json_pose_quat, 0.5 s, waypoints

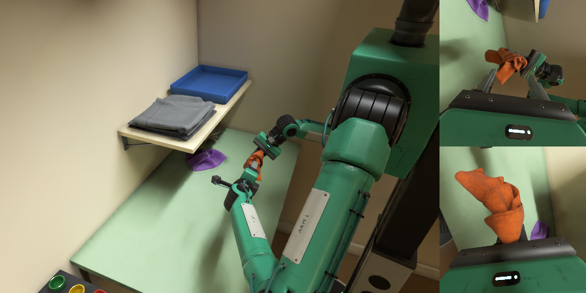R 438 -40 237, 49 37 -79, 83 7 55, 14. L 386 87 287, 26 -93 -28, -27 -34 90, 72. Base. Camera 63 836 953, 43 -71 -56, -85 -53 2
{"right": {"position": [0.438, -0.040, 0.237], "rotation": [0.074, 0.604, 0.728, 0.317], "gripper": 0.014}, "left": {"position": [0.386, 0.087, 0.287], "rotation": [0.572, 0.798, -0.032, 0.186], "gripper": 0.072}, "base": [0.000, 0.000, 0.000]}

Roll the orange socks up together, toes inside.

{"right": {"gripper": 0.012}, "left": {"position": [0.376, 0.092, 0.278], "rotation": [0.525, 0.777, -0.185, 0.293]}}
